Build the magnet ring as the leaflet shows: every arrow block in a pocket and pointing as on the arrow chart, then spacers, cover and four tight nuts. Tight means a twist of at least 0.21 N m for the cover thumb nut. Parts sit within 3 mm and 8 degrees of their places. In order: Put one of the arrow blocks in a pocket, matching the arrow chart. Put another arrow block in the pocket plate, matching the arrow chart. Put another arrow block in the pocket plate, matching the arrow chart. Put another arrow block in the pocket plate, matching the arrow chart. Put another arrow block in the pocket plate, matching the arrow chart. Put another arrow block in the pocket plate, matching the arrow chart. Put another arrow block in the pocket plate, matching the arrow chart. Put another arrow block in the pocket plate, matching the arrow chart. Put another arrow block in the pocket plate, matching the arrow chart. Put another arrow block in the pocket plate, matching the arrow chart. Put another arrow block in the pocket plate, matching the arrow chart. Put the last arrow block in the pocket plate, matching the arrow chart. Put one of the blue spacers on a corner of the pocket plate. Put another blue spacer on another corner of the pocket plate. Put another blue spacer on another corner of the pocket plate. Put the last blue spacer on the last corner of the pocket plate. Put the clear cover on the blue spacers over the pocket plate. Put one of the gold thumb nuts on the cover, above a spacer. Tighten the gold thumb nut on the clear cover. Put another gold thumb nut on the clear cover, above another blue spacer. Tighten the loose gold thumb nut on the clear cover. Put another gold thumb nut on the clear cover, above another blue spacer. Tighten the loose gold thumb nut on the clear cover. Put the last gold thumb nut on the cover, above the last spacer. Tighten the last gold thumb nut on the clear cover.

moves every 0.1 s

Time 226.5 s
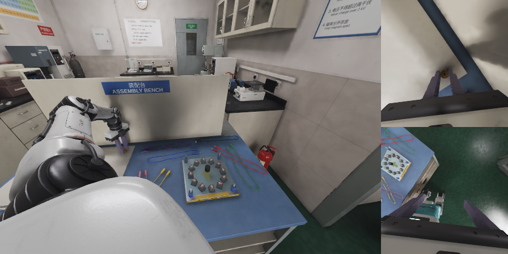C532 R577514234500600500559500419128e581482167 L394639401500600501536500593027e413540335 E554532

hold
L501493500
L502484500
L503469500
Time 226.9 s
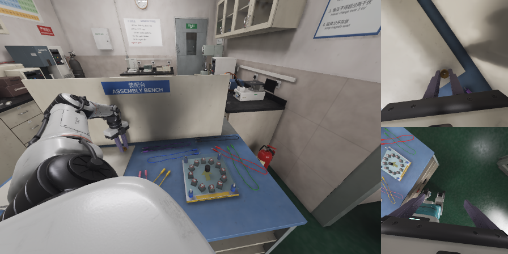C532 R577514234500600500559500419128e581482167 L395634401500600500536500593027e412538334 E554532

L509459498500499499500
L523461497500498499500e486479485
L538471495499498500500e489486487
L549484494499497500500e495490493
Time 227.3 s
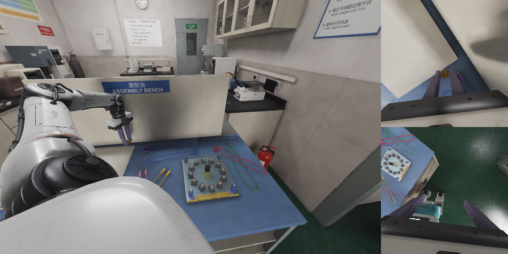C532 R577514234500600500559500419128e581481167 L407619400500600501533500594027e406529328 E554532

L556495494500496499500
L559500493500496499500
L559500493499496499500
L559500493499496499500
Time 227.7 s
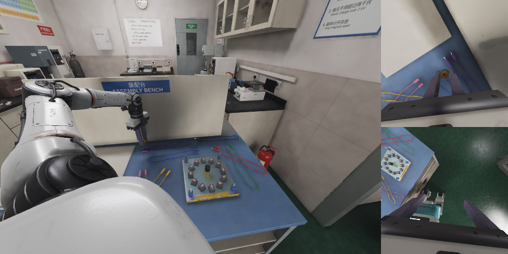C532 R577514234500600500559500419128e581481167 L433618397500600500528500596027e407528329 E554532

L559500493500496500500
L558500493500496500500
L559500493500496499500
L559500494500496499500
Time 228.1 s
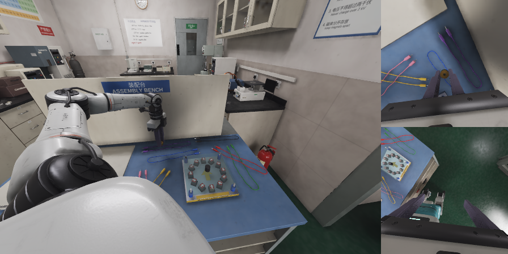C532 R577514234500600500559500419128e581481167 L456618394500600500522500597027e412535335 E554532

L559500494500496500500
L559500493500496500500
L559499493500496499500e533527517
L559499493500496499500e538524516
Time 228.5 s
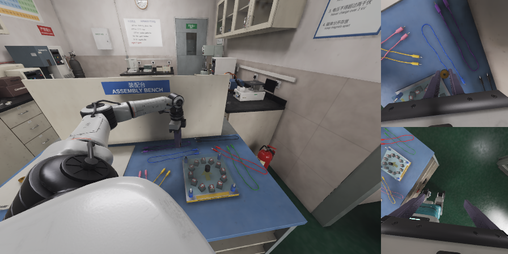C532 R577514234500600500559500419128e581482167 L485618391500600500515500599027e425548342 E554532

L559500493500496500500e542522514
L558501493500496500500
L558500494500496500500
L558500493500496500500
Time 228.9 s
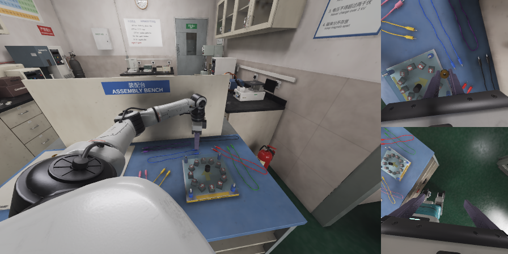C532 R577514234500600500559500419128e581481167 L511618388500600499509501600027e445557347 E554532

L558500493501496500500
L557499493501496499500
L553499494501497499500
L543502495501498500500
